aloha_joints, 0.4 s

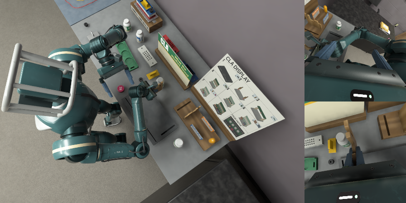R joints 58 11 -70 107 -151 90 57, 473 61 969, 57 23 -79, 38 -92 0, 8. L joints 76 29 -32 136 -88 87 47, 297 7 1239, 22 -77 -59, -86 -44 26, 110. Torso joints 427. Base. Camera 381 -306 2005, 5 27 -96, 98 -21 -1
[1.320, 0.499, -0.557, 2.379, -1.538, 1.527, 0.817, 1.00, 1.007, 0.198, -1.229, 1.868, -2.643, 1.569, 0.996, 0.07, 0.427, 0.000, 0.000, 0.000]

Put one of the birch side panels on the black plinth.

[1.323, 0.498, -0.557, 2.378, -1.537, 1.528, 0.818, 1.00, 1.121, 0.080, -1.521, 1.938, -2.642, 1.607, 1.341, 0.00, 0.426, 0.000, 0.000, 0.000]
